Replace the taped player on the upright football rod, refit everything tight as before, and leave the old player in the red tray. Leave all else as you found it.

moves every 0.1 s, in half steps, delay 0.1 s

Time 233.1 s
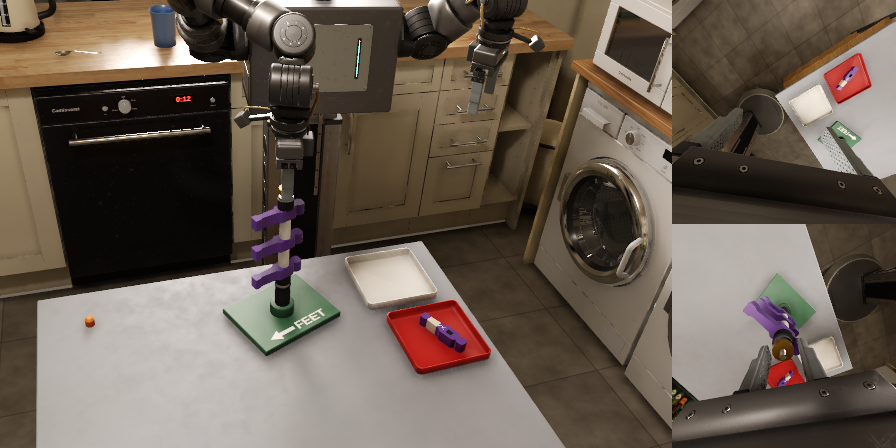C536 R489682527499600500481500598038e439594563 L587658587500600500456500410110e624582640

R500500500502390500500
R500500500500388500500e500502498
R500498500500388500500
R500500502500388500500e498502498
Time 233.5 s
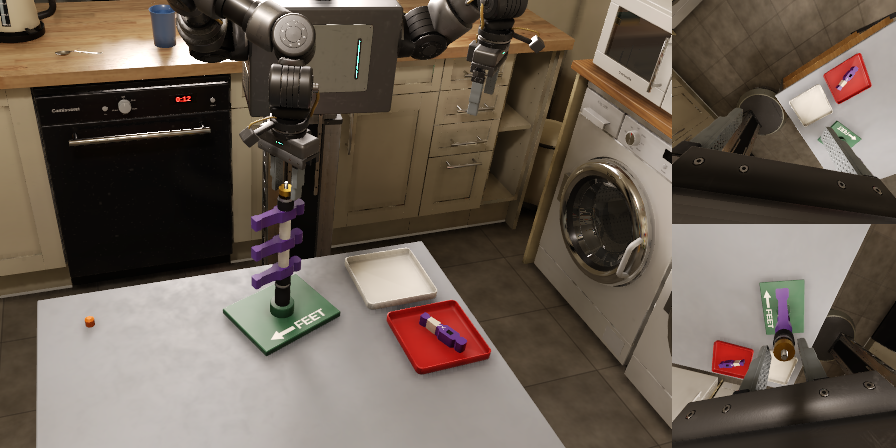C536 R489682527499600500417499556038e439594563 L587658587500600500456500410110e624582640

R500500500500388500500
R500500500500388500500e496504497
R500500500502388500500
R500500500502388500500e498504498
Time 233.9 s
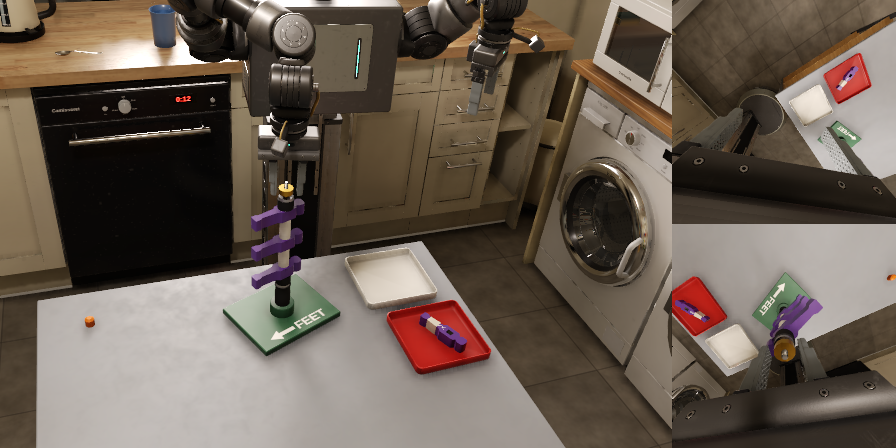C536 R489682527499600500402499481038e439594563 L587658587500600500456500410110e624582640

R500500500500388500500
R500500500500388500500e496502499
R498500502500386500500
R500500500502388500500e496504497
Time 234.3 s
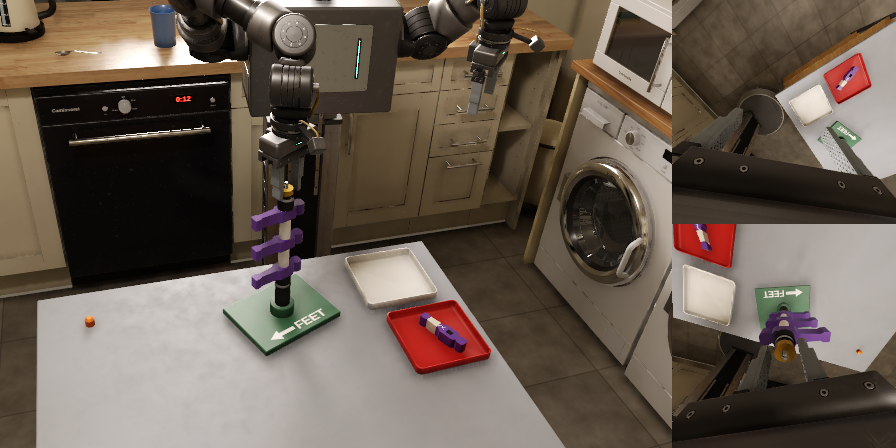C536 R489682527499600500444499417038e439594563 L587658587500600500456500410110e624582640

R500498500502388500500
R500500500502388500500e498504498
R500500500500388500500
R500500500500388498500e496504497
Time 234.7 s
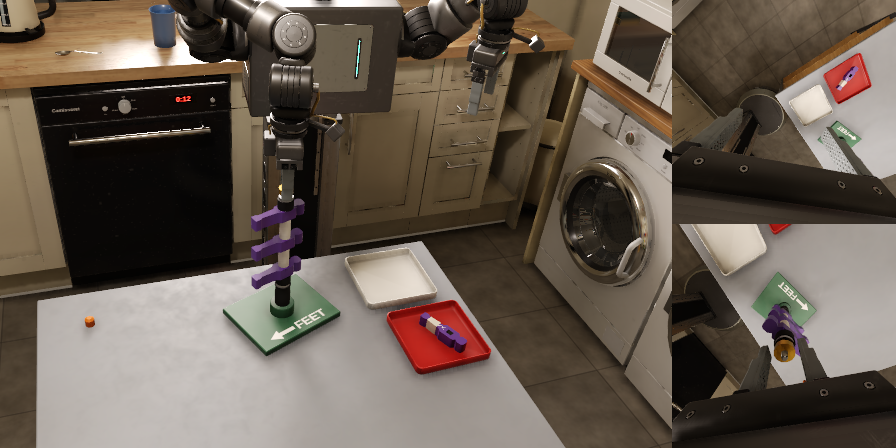C536 R489682527499600500520500402038e439594563 L587658587500600500456500410110e624582640

R500498500500390500500
R498500502502406500500
R500500502502426500500
R502500500500456500500
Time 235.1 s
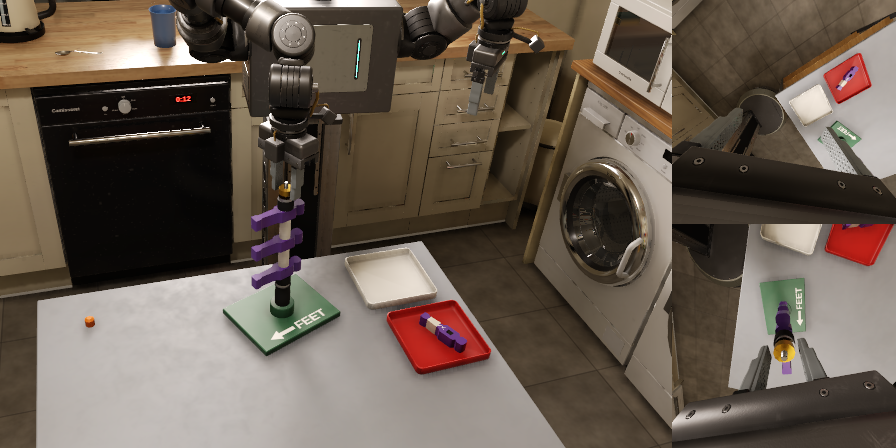C536 R489682527499600500579501438038e439593564 L587658587500600500456500410110e624582640

R500500500
hold
R498500500500502500462
hold
